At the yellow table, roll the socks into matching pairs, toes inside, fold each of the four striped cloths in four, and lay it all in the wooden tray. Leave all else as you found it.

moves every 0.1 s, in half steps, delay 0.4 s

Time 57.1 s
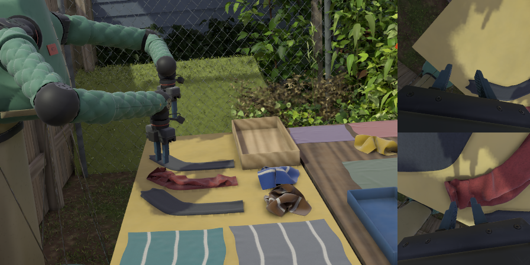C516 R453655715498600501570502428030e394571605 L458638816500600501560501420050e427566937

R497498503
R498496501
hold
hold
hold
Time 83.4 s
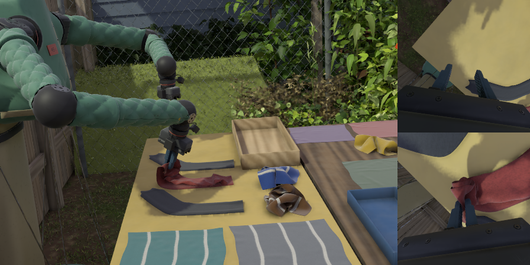C516 R459657705467592519578538450009e393572605 L458638816500600501560501420050e427566937

R519512487512486526500
R520516486512486526500
R520518486511486524500
R520520484508486521500
R517520487505488513500e543518542
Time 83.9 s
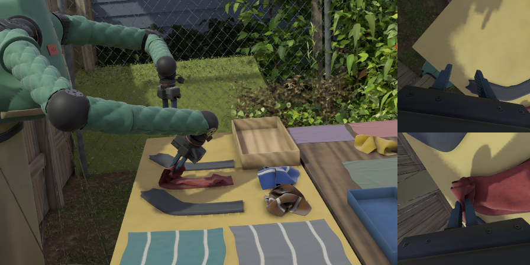C516 R464658701441576527569565468008e400577611 L458638816500600501560501420050e427566937

R514516491503492509500
R510510492500494506500
R503504497500496504500
hold
hold
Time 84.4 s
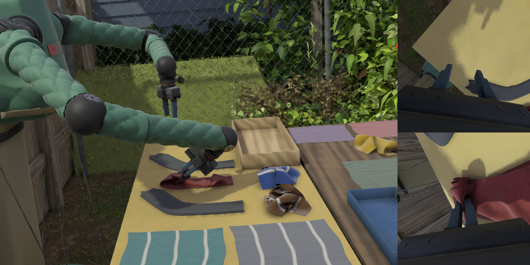C516 R469664697426562525559578481008e409583620 L458638816500600501560501420050e427566937

hold
R504492499499500498518
R511486496
R524480491499500496500
R531480491499500492500
R525480493496500484500
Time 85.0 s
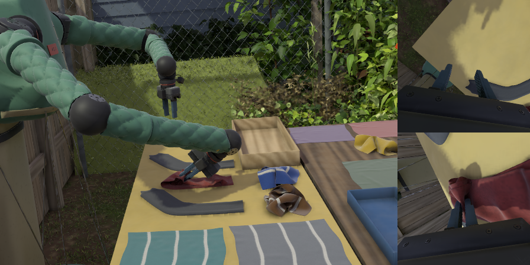C516 R471665696424560523557580482008e412584622 L458638816500600501560501420050e427566937

R512476498494500477500
R502470499490500472500
R498466501488500468500
R498466501489500466500e482470475
R498468501489500466500e482468475
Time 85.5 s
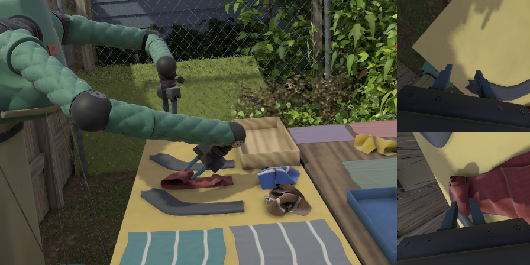C516 R477661694429567522564574480026e413581622 L458638816500600501560501420050e427566937

R498472501490500467500
R499478503489500466500
R496488501489500466500
R492494503489500466500
R485498506490500467500
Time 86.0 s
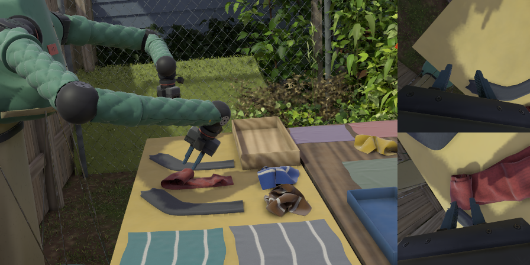C516 R477654694449585515581553475026e406573613 L458638816500600501560501420050e427566937

R477498508490500467500
R470500511489500466500
R466500511487500466500
R460504513487500466500
R460506513490500467500
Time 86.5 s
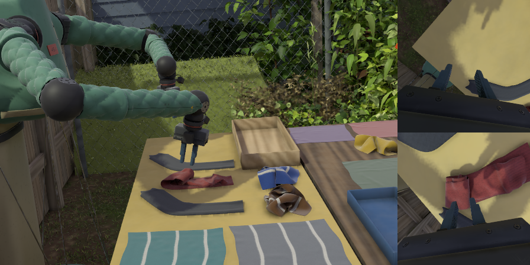C516 R475651695481598506594520471026e398569607 L458638816500600501560501420050e427566937

R464504513493500475500e482502492
R474502510496500482500
R488500507497500491500
hold
hold
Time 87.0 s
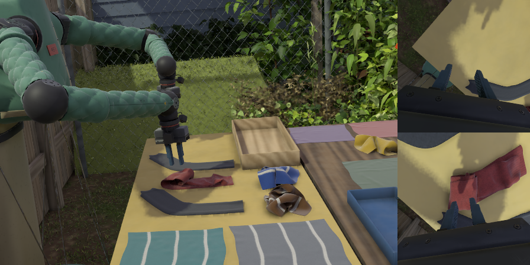C516 R467653697508600497595491471026e388568601 L458638816500600501560501420050e427566937

hold
R496496501
hold
R496496501
R496496501
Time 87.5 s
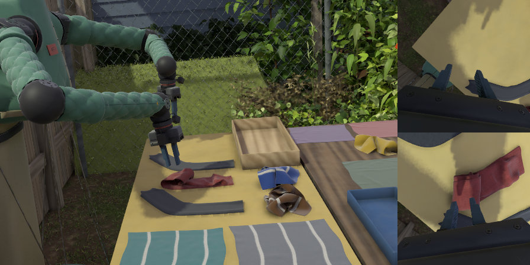C516 R464653698516598494594483471026e386568600 L458638816500600501560501420050e427566937

hold
hold
R493502505499506496518
R490508508498512494500
R486514509498520494500
R486518509495526493500
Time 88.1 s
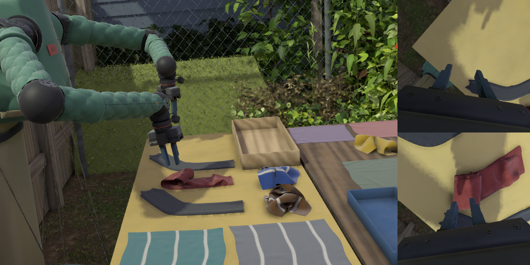C516 R464653698516599494594483471026e386568600 L458638816500600501560501420050e427566937

R488522509495528491500
R492524507495528491500
R493524505497524492500
R495526504498518494500
R499526498499510496500
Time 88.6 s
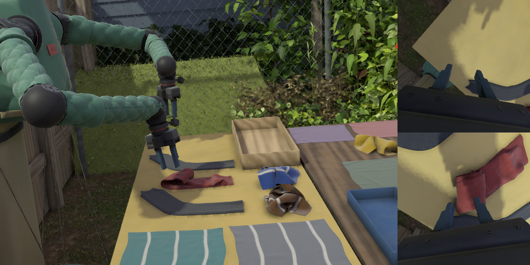C516 R461657700520597489587477457044e386571601 L458638816500600501560501420050e427566937

R501528497
R501522497
R500514500e514502508
R500506500e514500508
hold
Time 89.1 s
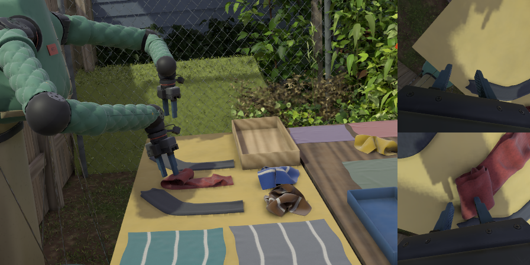C516 R460664701522596484578472444044e388577604 L458638816500600501560501420050e427566937

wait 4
R500498500
hold
R501498502
hold
hold
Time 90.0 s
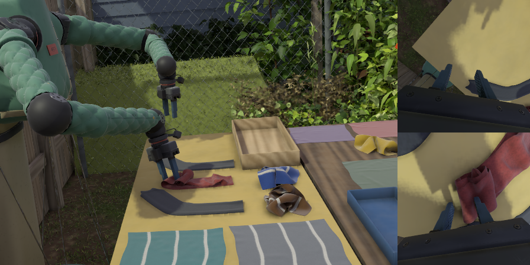C516 R461668700523596484578472444044e388578604 L458638816500600501560501420050e427566937

hold
R498498501
R498500501
R500502500
R500502500
R500502500
R498502501
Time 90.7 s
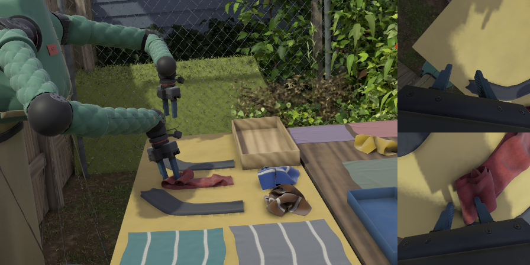C516 R462668700523596484578472444044e389578605 L458638816500600501560501420050e427566937

R498502501
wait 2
R498502501498502501460
R500502500494502496460
R503504497488500485460
R503502497489500483460
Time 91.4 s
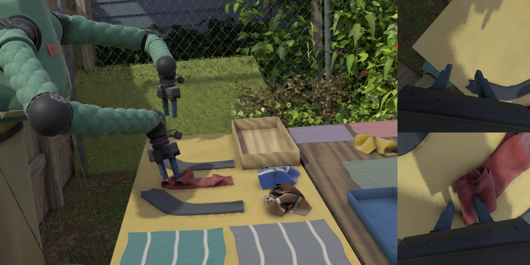C516 R462668700523596484578472444044e389578605 L458638816500600501560501420050e427566937

R498498501495500491490
R496502501497500499495
hold
hold
hold
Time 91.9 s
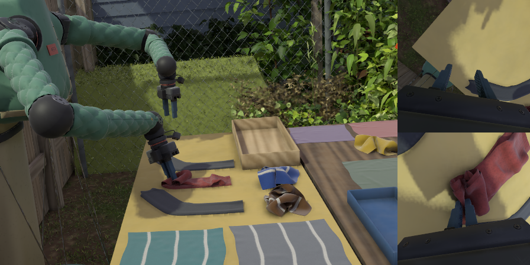C516 R462668700529593478575463445008e389580605 L458638816500600501560501420050e427566937

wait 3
R497494499505498507500
R499484498511498513500
R504476499516496520500
R506468500518494525500
R506466500519494527500
R508466499520494527500
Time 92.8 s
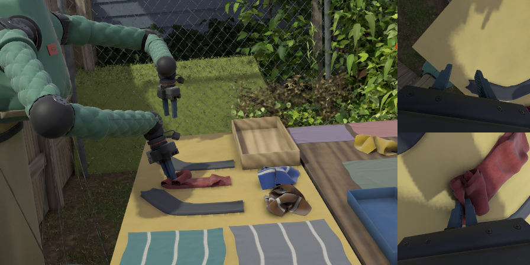C516 R462668700530593477575462446008e389579606 L458638816500600501560501420050e427566937

R508472499520494527500
R510474498519492527500
R510478498515488529500
R515480499515486529500
R516482498512486527500
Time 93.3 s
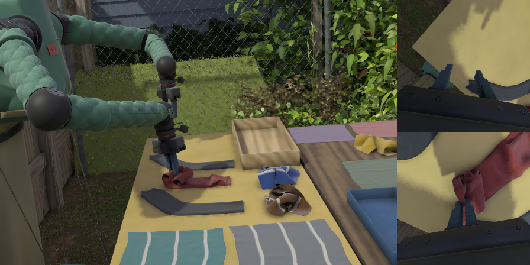C516 R464662699511599492583486445008e389573603 L458638816500600501560501420050e427566937

R518482496512486527500
R518482497513486529500e543502525
R520484497513486529500
R520488497514484527500
R521492499514484527500
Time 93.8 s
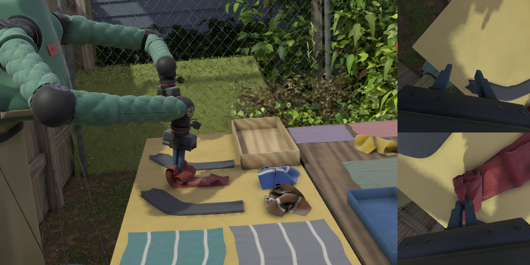C516 R468656698483598508587518455008e393572605 L458638816500600501560501420050e427566937

R522496496510484528500
R525498497509482529500
R528506496505482526500
R530512495505480526500
R528518496505480526500e569522566
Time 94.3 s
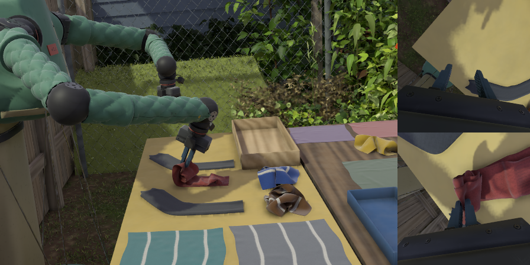C516 R474654697457589515584545471007e402573611 L458638816500600501560501420050e427566937

R528520496506480528500e573510569
R528518494505482524500e575500570
R526518495503484518500e569490566
R524520495500486513500e564486564
R522520496500486511500e560490565
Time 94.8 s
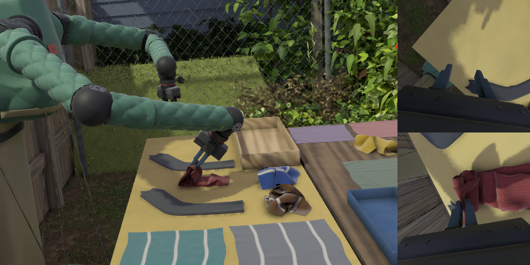C516 R481656696434575511573567487007e416578623 L458638816500600501560501420050e427566937

R518516496501490508500e549496557
R510512498500494504500e536500544
R506506498
R500500500500498500500
hold
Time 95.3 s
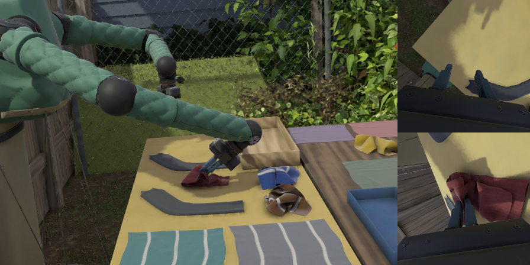C516 R488662695422563504563578498007e431574637 L458638816500600501560501420050e427566937

hold
R502490499500500500519e516498520
R510484498499500498500e524486523
R523476500500500496500e529476528
R530474500501500491500e529480528
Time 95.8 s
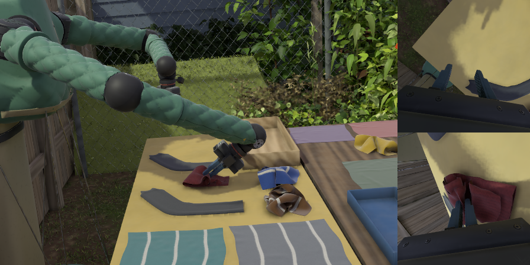C516 R491664694420560500560580500007e434573640 L458638816500600501560501420050e427566937

R524472502499500485500
R513472500499500481500
R504472499499500475500
R499468498501500468500
R497468499499500464500
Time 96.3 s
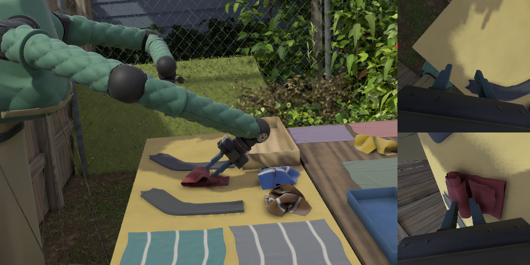C516 R496660694423563500563577500026e437567642 L458638816500600501560501420050e427566937

R497470499499500464500
R500472500500500466500
R498478501500502466500
R496486500498504467500
R494492500498508467500
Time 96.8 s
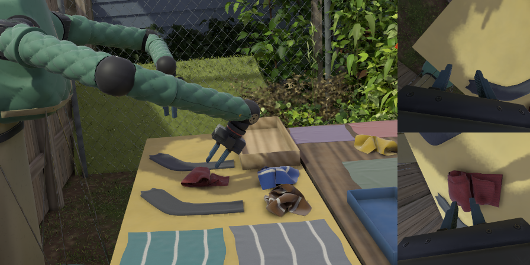C516 R497653694442582500582558500026e431559632 L458638816500600501560501420050e427566937

R489496500496510467500
R483496500496512467500
R474498503496514467500
R467498502496514467500
R462500501495514468500
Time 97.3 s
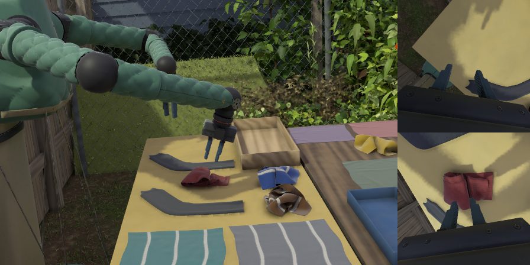C516 R497650694467594500594533498026e421554620 L458638816500600501560501420050e427566937

R458502501495514470500
R454504502495514470500
R454504502497512469500
R458504503497510475500
R470502500498508484500
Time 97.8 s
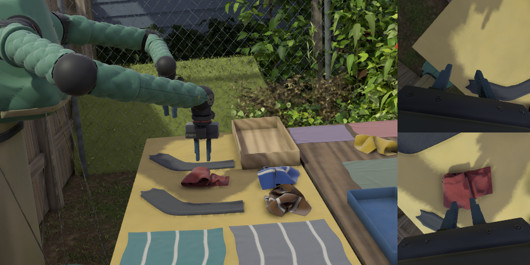C516 R490650694495600499599504485026e408553610 L458638816500600501560501420050e427566937

R484500502499504492500
hold
hold
hold
R495504504499504498520
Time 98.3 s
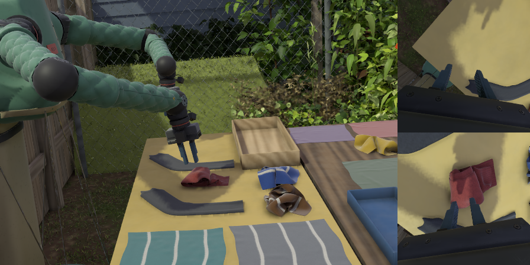C516 R480651694519598496595480475026e397554603 L458638816500600501560501420050e427566937

R492510507498506494500
R492518512497508492500
R492524512497510492500e520516514
R491528510497512492500e521518516
R495528508497512491500
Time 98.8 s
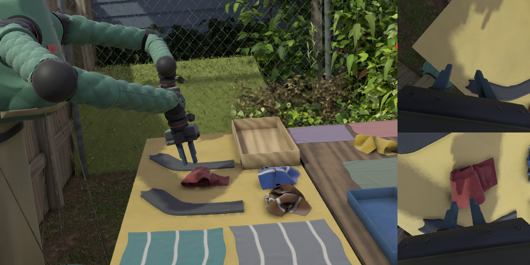C516 R479652694521598495594479473026e396555602 L458638816500600501560501420050e427566937

R496528506497510492500
R497528503498508494500
R500526500
R502526499499502498500
R502522499
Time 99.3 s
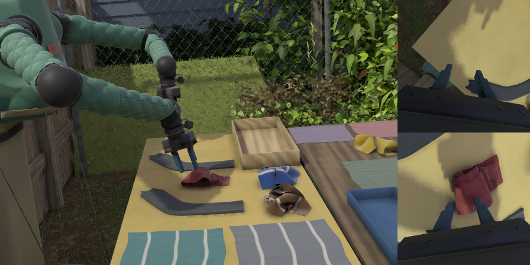C516 R478659696526596491590472466046e398559604 L458638816500600501560501420050e427566937

R500516500
R500506500
hold
hold
hold
